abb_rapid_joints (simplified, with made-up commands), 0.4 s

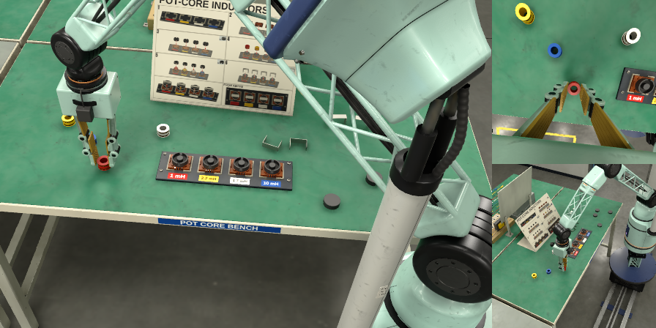R joints -43 46 93 0 40 63, 643 575 51, 0 0 -100, -34 -94 0, 33. Torso joints 53. Base. Camera -373 542 1065, 65 -22 -73, -28 -96 5
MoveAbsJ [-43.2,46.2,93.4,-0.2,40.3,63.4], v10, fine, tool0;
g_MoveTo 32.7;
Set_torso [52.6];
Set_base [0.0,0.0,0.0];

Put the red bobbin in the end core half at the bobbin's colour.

MoveAbsJ [-40.2,40.0,100.5,-0.1,39.5,60.3], v300, fine, tool0;
g_MoveTo 19.5;
Set_base [-0.1,-0.2,0.0];
